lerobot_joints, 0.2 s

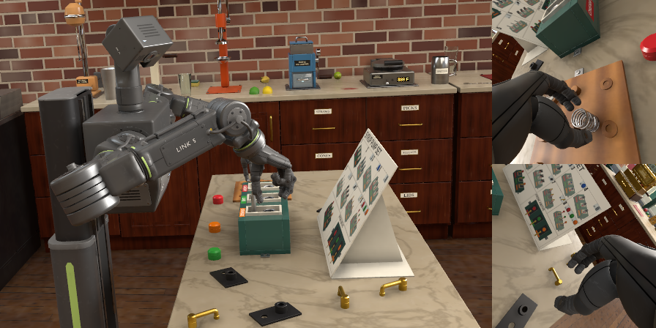R joints 69 96 -45 125 105 -71 1, 391 -331 1053, 0 0 -100, 85 52 0, 41, tips 13 12 105, 20 66 106, 5 66 105, -8 34 55, -18 32 50. L joints 66 104 -89 91 137 -63 -92, 322 518 845, 1 0 -100, -50 87 -1, 36, tips 12 -15 105, 20 -64 106, 5 -64 105, -8 -34 55, -18 -33 50. Torso joints 647. Base. Camera 393 -1601 1448, -4 97 -25, 100 3 -5
{"right_j1.pos": 69.3, "right_j2.pos": 95.6, "right_j3.pos": -45.2, "right_j4.pos": 124.8, "right_j5.pos": 105.5, "right_j6.pos": -71.2, "right_j7.pos": 1.2, "right_grip.pos": 51, "right_thumb_x.pos": 12.6, "right_thumb_y.pos": 12.2, "right_thumb_z.pos": 104.5, "right_index_x.pos": 19.7, "right_index_y.pos": 66.4, "right_index_z.pos": 105.6, "right_middle_x.pos": 5.4, "right_middle_y.pos": 66.1, "right_middle_z.pos": 105.2, "right_ring_x.pos": -8.1, "right_ring_y.pos": 34.2, "right_ring_z.pos": 55.2, "right_little_x.pos": -18.3, "right_little_y.pos": 32.3, "right_little_z.pos": 49.9, "left_j1.pos": 66.1, "left_j2.pos": 104.4, "left_j3.pos": -88.6, "left_j4.pos": 91.4, "left_j5.pos": 136.6, "left_j6.pos": -63.0, "left_j7.pos": -91.6, "left_grip.pos": 45, "left_thumb_x.pos": 12.2, "left_thumb_y.pos": -15.1, "left_thumb_z.pos": 105.0, "left_index_x.pos": 19.8, "left_index_y.pos": -63.6, "left_index_z.pos": 105.8, "left_middle_x.pos": 5.5, "left_middle_y.pos": -63.8, "left_middle_z.pos": 105.3, "left_ring_x.pos": -8.2, "left_ring_y.pos": -33.7, "left_ring_z.pos": 55.1, "left_little_x.pos": -18.1, "left_little_y.pos": -32.9, "left_little_z.pos": 50.0, "t1.pos": 647.0, "forward.pos": 0.0, "left.pos": 0.0, "turn_left.pos": 0.0}

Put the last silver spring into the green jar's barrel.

{"right_j1.pos": 69.3, "right_j2.pos": 95.6, "right_j3.pos": -45.2, "right_j4.pos": 124.8, "right_j5.pos": 105.5, "right_j6.pos": -71.2, "right_j7.pos": 1.2, "right_grip.pos": 52, "right_thumb_x.pos": 12.7, "right_thumb_y.pos": 11.5, "right_thumb_z.pos": 104.5, "right_index_x.pos": 19.6, "right_index_y.pos": 66.5, "right_index_z.pos": 105.6, "right_middle_x.pos": 5.5, "right_middle_y.pos": 66.1, "right_middle_z.pos": 105.2, "right_ring_x.pos": -8.1, "right_ring_y.pos": 34.2, "right_ring_z.pos": 55.3, "right_little_x.pos": -17.9, "right_little_y.pos": 32.4, "right_little_z.pos": 49.3, "left_j1.pos": 66.1, "left_j2.pos": 104.4, "left_j3.pos": -88.6, "left_j4.pos": 91.4, "left_j5.pos": 136.6, "left_j6.pos": -63.0, "left_j7.pos": -91.6, "left_grip.pos": 29, "left_thumb_x.pos": 12.2, "left_thumb_y.pos": -23.1, "left_thumb_z.pos": 105.0, "left_index_x.pos": 19.8, "left_index_y.pos": -56.6, "left_index_z.pos": 105.8, "left_middle_x.pos": 5.5, "left_middle_y.pos": -58.8, "left_middle_z.pos": 105.4, "left_ring_x.pos": -8.2, "left_ring_y.pos": -33.8, "left_ring_z.pos": 54.9, "left_little_x.pos": -17.9, "left_little_y.pos": -32.9, "left_little_z.pos": 50.1, "t1.pos": 647.0, "forward.pos": 0.1, "left.pos": -0.2, "turn_left.pos": 0.0}
